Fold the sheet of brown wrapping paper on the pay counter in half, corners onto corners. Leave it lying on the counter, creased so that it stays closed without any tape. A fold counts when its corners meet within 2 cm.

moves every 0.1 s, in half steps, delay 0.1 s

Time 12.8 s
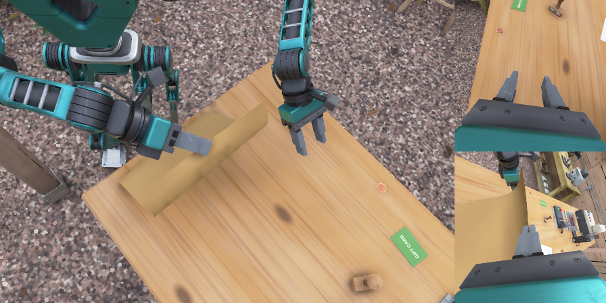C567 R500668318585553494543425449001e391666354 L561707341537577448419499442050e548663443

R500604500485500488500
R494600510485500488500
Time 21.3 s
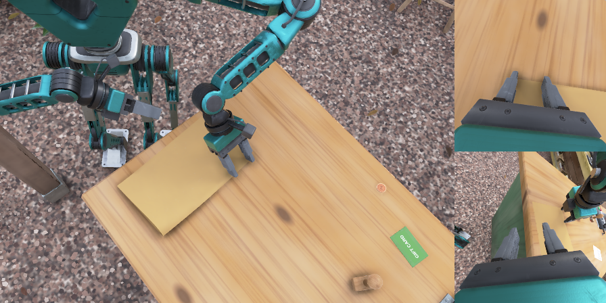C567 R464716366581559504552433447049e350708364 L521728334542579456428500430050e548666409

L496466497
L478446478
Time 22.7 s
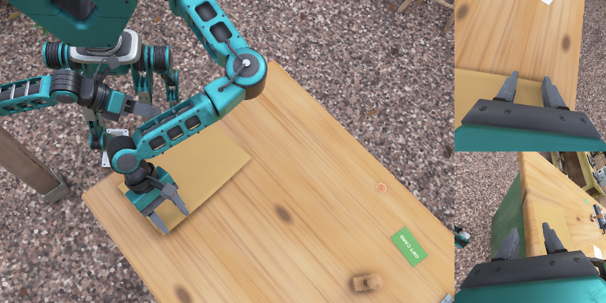C567 R464717365581559504552433447049e350708364 L481723296543579457429500430050e516667362

L505546497
L504526498
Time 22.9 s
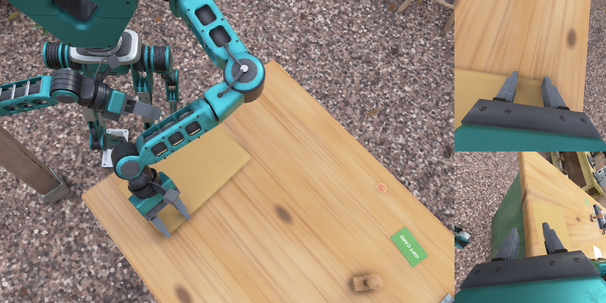C567 R464716365581559504552433447049e350708364 L482728295543579456429500430050e516670362

L503512501
hold
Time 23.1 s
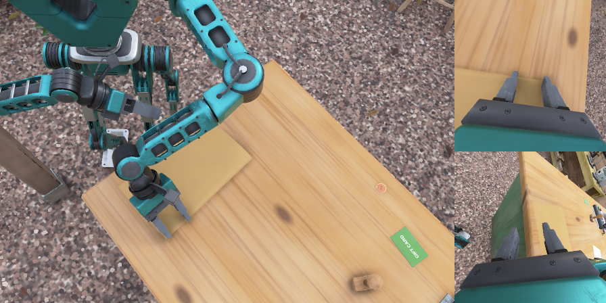C567 R464716366581559504552433447049e350708364 L482728295543579456429500430050e516670362

hold
L503486501
L502458504500500500540
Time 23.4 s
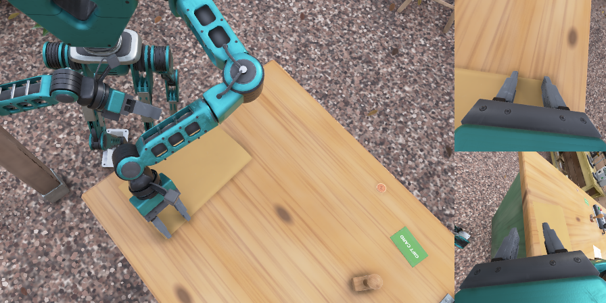C567 R464717366581559504552433447049e350708364 L482728296543579456429500430050e516669362

L501424511498500501540
L499406525500500500540
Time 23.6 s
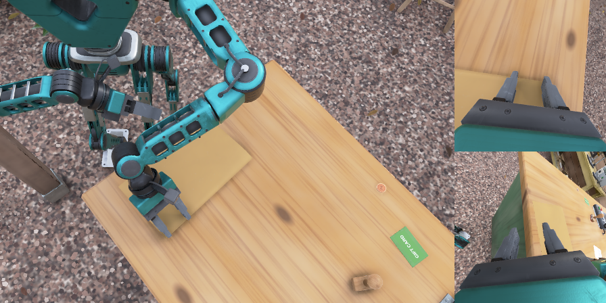C567 R464717365581559504552433447049e350708364 L482722296543579456429500430050e518666363

L498404541500500500540
L498414555502500499534
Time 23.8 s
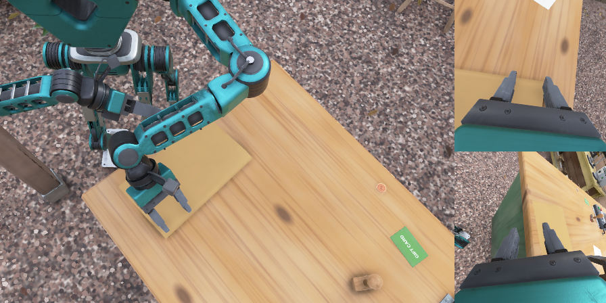C567 R464717365581559504552433447049e350708364 L482711299543579456429499430065e520662365

L499436556
L498458546
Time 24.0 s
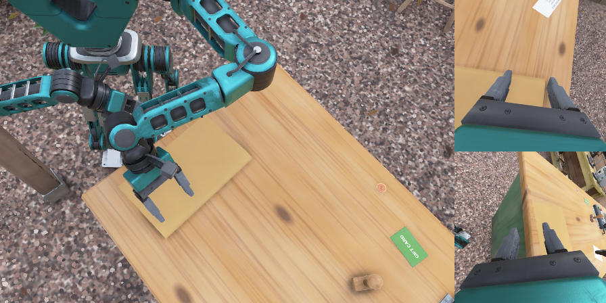C567 R464717365581559504552433447049e350708364 L481702306543579456428500430083e522659367

L499480525
L500494509e501490502
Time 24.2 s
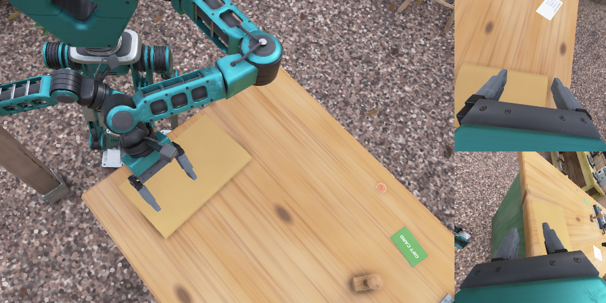C567 R464717365581559504552433447049e350708364 L481698310543579456428500430094e523657368

hold
hold
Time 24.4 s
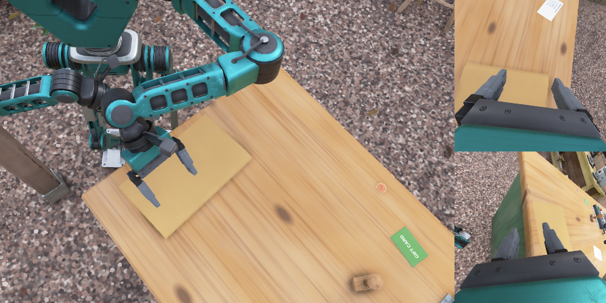C567 R464716365581559504552433447049e350708364 L481698311543579456429500430094e523656368

hold
hold
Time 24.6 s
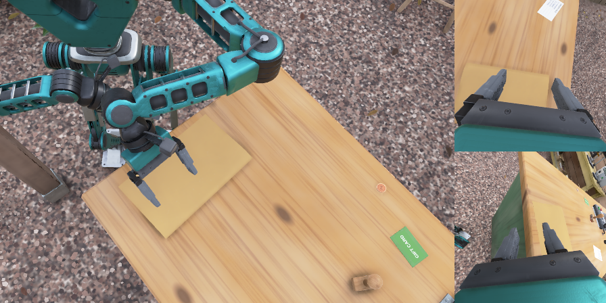C567 R464717365581559504552433447049e350708364 L481698311543579456429500430094e523656368

hold
hold
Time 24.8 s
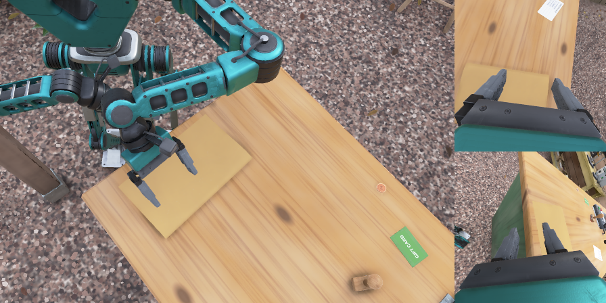C567 R464717365581559504552433447049e350708364 L481698311543579456429500430094e523656368

hold
hold
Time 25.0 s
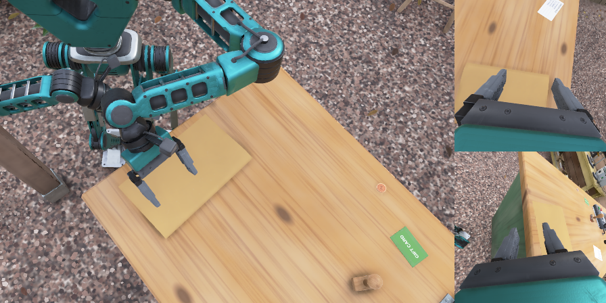C567 R464717365581559504552433447049e350708364 L481698311543579456429500430094e523657368

hold
hold
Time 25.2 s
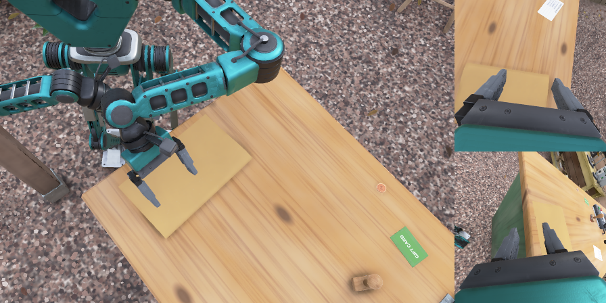C567 R464717365581559504552433447049e350708364 L481698311543579456429500430094e523657368

done
